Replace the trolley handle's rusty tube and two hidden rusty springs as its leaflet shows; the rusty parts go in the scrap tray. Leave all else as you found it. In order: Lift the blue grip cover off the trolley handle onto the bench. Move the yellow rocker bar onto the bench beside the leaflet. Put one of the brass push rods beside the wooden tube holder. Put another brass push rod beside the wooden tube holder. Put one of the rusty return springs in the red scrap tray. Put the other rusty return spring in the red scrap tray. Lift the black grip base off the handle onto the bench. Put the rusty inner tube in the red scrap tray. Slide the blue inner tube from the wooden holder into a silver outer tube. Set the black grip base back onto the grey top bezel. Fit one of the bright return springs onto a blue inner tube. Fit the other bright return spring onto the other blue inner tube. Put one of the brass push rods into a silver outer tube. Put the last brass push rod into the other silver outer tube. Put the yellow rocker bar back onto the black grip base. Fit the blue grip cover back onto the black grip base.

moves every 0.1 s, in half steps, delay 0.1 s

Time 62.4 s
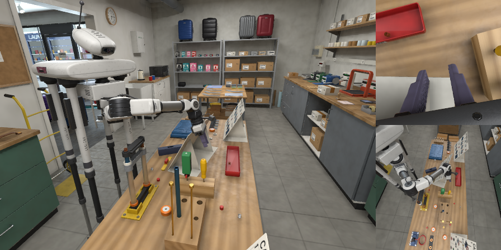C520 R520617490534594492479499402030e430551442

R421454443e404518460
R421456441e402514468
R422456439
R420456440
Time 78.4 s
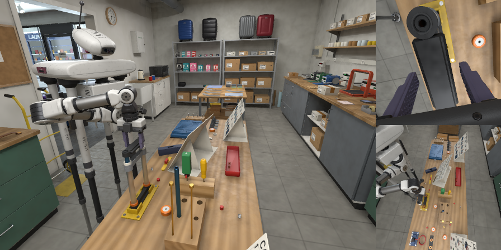C520 R439595444500600500598500479051e350554442

R500500500500500500460
R500500500500500500490
R500500500500500500490
R500496500500500500490
R498476499
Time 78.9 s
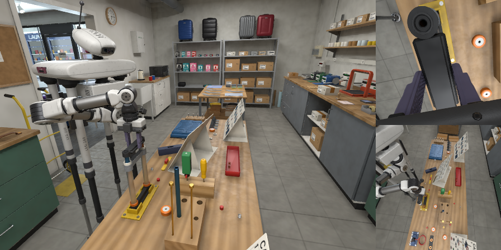C520 R439595444500600500598500479039e350554442

R487456494500496500500
R453466478500482500500e459488527
R420490458500472500500e427494548
R409516444500470500500e421498556
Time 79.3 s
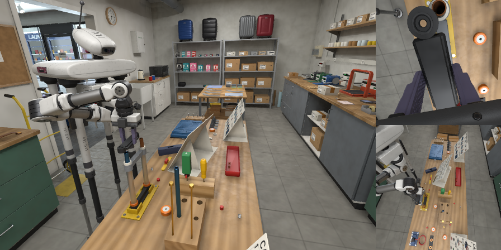C520 R432589441500600500599500488039e347552445

R416536439502470501500e433520544
R431554435502472501500e450526532
R444568432500476500500e465524523
R457578431497480501500e478530510
